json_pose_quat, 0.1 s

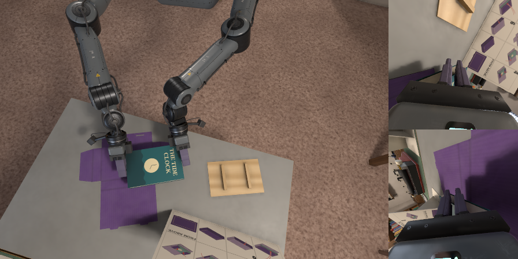R 830 -165 79, 73 14 -67, -65 -19 -74, 13. L 768 63 79, 70 26 -67, 65 17 74, 13. Base. Camera 965 63 890, -38 3 -93, -7 100 6
{"right": {"position": [0.830, -0.165, 0.079], "rotation": [0.303, -0.722, 0.561, -0.268], "gripper": 0.013}, "left": {"position": [0.768, 0.063, 0.079], "rotation": [0.221, 0.546, 0.733, 0.340], "gripper": 0.013}, "base": [0.000, 0.000, 0.000]}

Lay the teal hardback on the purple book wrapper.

{"right": {"position": [0.828, -0.154, 0.081], "rotation": [0.308, -0.722, 0.561, -0.263], "gripper": 0.012}, "left": {"position": [0.769, 0.054, 0.081], "rotation": [0.226, 0.543, 0.735, 0.337], "gripper": 0.012}, "base": [-0.002, -0.008, -0.007]}
